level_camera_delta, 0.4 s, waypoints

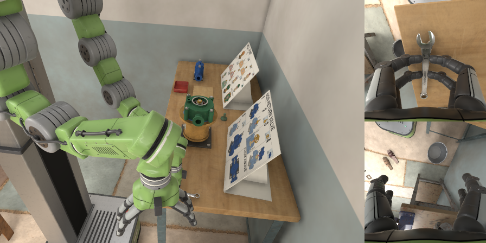R -33 529 299, 0 100 -1, 99 0 17, 126, tips 18 -82 142, 18 82 142, -18 82 142, -18 -82 142. L 1 821 582, 0 100 0, 18 0 98, 10, tips 19 14 130, 18 -12 130, -18 -12 130, -18 12 130. Base. Camera 836, 3 62 78, 100 -5 0

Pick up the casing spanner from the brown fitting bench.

R500500500500501500500t500499500i500500500m500500500r500499500 L540430550500487500490t500498499i500503499m500504499r500496498 B500499500
